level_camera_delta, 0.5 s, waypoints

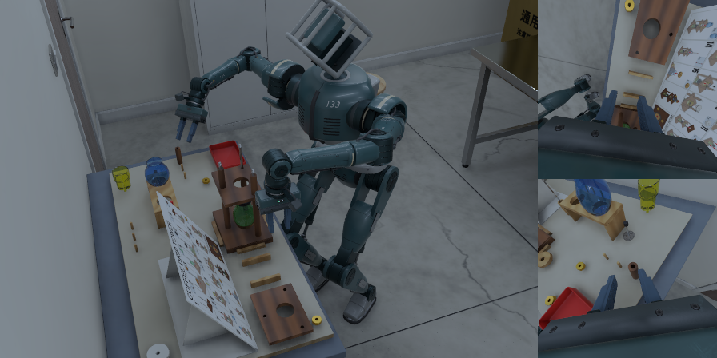R -372 1137 1733, -32 70 -64, -89 1 46, 38. L -21 1024 1110, -1 100 0, -95 0 -31, 36. Base. Camera 1252, -3 61 79, 100 5 0

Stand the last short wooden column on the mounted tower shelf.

R494512508501500500500 L500500500 B500500500
